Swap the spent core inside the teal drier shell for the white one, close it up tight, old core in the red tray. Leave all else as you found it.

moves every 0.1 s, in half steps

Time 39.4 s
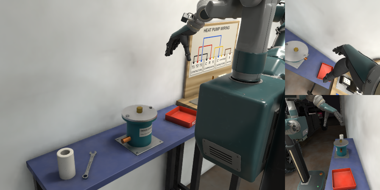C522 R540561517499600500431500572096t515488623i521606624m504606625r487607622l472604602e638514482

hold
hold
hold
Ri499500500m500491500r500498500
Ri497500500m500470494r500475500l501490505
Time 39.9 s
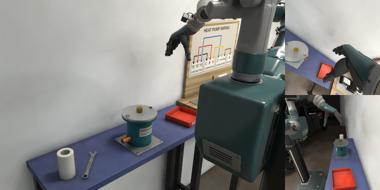C522 R540561517499600500431500572096t515488623i520606624m504600625r487604622l472604602e638514482

Ri495500500m501448474r501445484l504460505
Ri495500500m502451454r502442458l507438483
Rm502472458r502465448l506450456
Rm501492477r501489468l503478457
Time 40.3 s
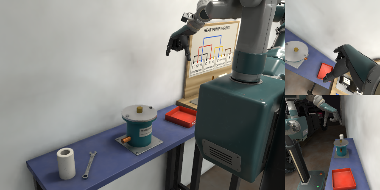C522 R540561517499600500431500572072t515488623i515605624m506544578r489540574l479537575e638514482

Rl500499478
Rm500500498r501500498l500501494
Rr501500498l501500498
R497502496t500503501i500492502r500500496l500500497
R485514490500506500500t500508502i500486502
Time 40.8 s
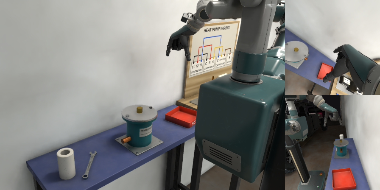C522 R539561517499600500431499572068t515489624i515600625m506544574r490540568l479539561e638514482

R468528484500514500500t500511501i500484497
R449544475500522498500t500512500i500489493e441460505
R437556470502526498500t500509498i500490486e424472525
R433564469502528498500t500509492i501489486e418492542
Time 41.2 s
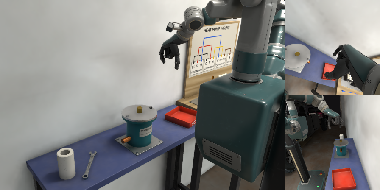C522 R529570512500600500443500582044t515504623i515581614m506544574r490540567l478539560e626507483

R439568472500528500500t500512485i501490491e417510552
R445574473500526500500t500510485i501490496e418524558
R453578474500524500500t501510490i501494499e420538560
R461584477500520500500t501510496i501494500e425552563
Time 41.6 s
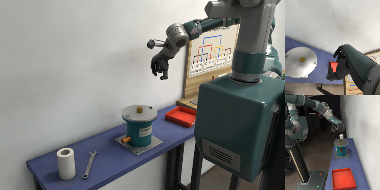C522 R519585508501600500458500591024t516518607i517570608m506544574r490540567l478539560e609510494

R466588482500518502500t501510498i501495500e436566562
R474590485500514502500t500506499i500498499l501500499e439564553
R478588485500512500500t500506498i501491496m500500498r500501498l501501498e437546534
R481572488500510500500t500498500i500498500m500499500r500501499l501500500e445528519
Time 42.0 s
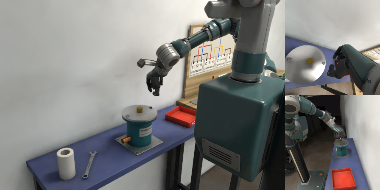C522 R513603506501600500467500595011t517528606i518563606m506544573r490540566l479539559e595521504

R487556490500508500500t501501500m500500501
R495530493i500499501m500500501
R499512496t501510497i502490496m500500498r500500498l500500498
Rt500501500i500501500m500500501r500500501l500501500
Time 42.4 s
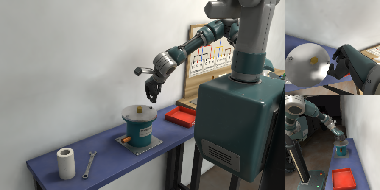C522 R512609505500600500470500595004t518532605i519558605m506543573r490540565l479539559e589524505

R500498498t500499501m500500501r500500501
Rl500500501
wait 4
R499498496
hold
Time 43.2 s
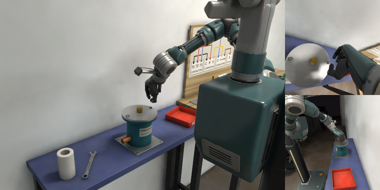C522 R512609505500600500470500595010t518529606i518565607m506543574r490540566l479539560e589524505

hold
R501498496
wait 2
R502514502502508500500t499497500i499503500
R503530506502514500500
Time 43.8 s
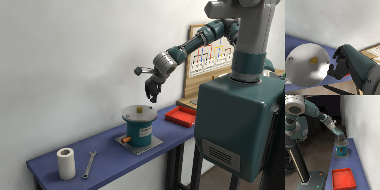C522 R512609505500600500471500596012t517528606i518565607m506543574r490540566l479539560e589524505

R503540508500518500500t500498500
R503534506500516500500i500501500
R504522502500510500500
hold
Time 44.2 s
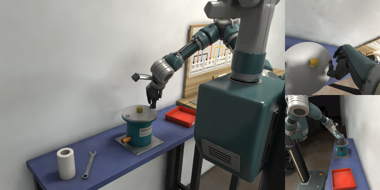C522 R512616507500600500481500598015t517526606i517568608m506543574r490540566l479539560e584527506

hold
hold
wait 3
R500500498
R500506498
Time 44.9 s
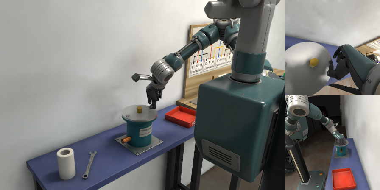C522 R513616507500600500482500598015t517526606i517568608m506543574r490540566l479539560e584527506

R500510500
R500510498
R500508498
R501508496
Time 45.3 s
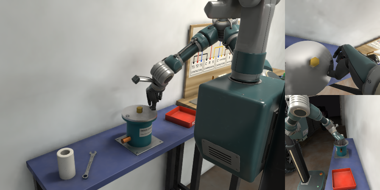C522 R513619507500600500482500598015t517526606i517568608m506543574r490540566l479539560e584528506

R501510496
R500510498
R500498498
hold
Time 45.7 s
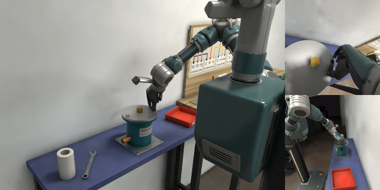C522 R513619507500600500482500598015t517526606i517568607m506543574r490540566l479539560e583528507

Ri500501501
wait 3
R499500496
R499498494
hold
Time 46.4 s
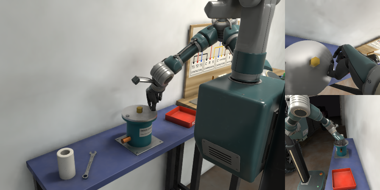C522 R512619507500600500482500598015t517526606i517568608m506543574r490540566l479539560e583528506

Ri499500500
hold
hold
R501478496
R504456499e530496502
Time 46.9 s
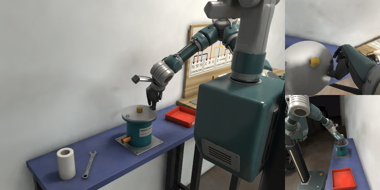C522 R512616507500600500482500598015t517526606i517568608m506543574r490540566l479539560e584527506

R520432503500496500500e564502506
R545426510500494500500
R574432518500490500500
R592444520500488500500e637502483
